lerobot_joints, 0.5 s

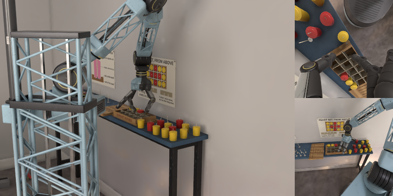R joints 76 44 63 130 -58 45 -74, 496 -199 94, -1 2 -100, -21 98 2, 46, tips 0 -36 176, 30 124 158, 0 34 178, -30 121 160. Torso joints 494. Camera -1497 -778 609, 94 26 -22, 26 -97 0
{"j1.pos": 76.1, "j2.pos": 43.5, "j3.pos": 62.6, "j4.pos": 130.0, "j5.pos": -58.4, "j6.pos": 44.8, "j7.pos": -74.0, "grip.pos": 30, "thumb_x.pos": 0.0, "thumb_y.pos": -36.0, "thumb_z.pos": 175.6, "index_x.pos": 30.3, "index_y.pos": 123.9, "index_z.pos": 157.5, "middle_x.pos": 0.0, "middle_y.pos": 33.7, "middle_z.pos": 178.3, "ring_x.pos": -30.3, "ring_y.pos": 121.5, "ring_z.pos": 159.9, "t1.pos": 494.3}

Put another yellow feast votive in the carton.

{"j1.pos": 82.8, "j2.pos": 41.0, "j3.pos": 63.4, "j4.pos": 135.2, "j5.pos": -58.9, "j6.pos": 42.4, "j7.pos": -76.7, "grip.pos": 31, "thumb_x.pos": 0.0, "thumb_y.pos": -35.7, "thumb_z.pos": 175.5, "index_x.pos": 30.3, "index_y.pos": 124.3, "index_z.pos": 157.2, "middle_x.pos": 0.0, "middle_y.pos": 32.9, "middle_z.pos": 178.2, "ring_x.pos": -30.3, "ring_y.pos": 124.5, "ring_z.pos": 156.9, "t1.pos": 494.5}
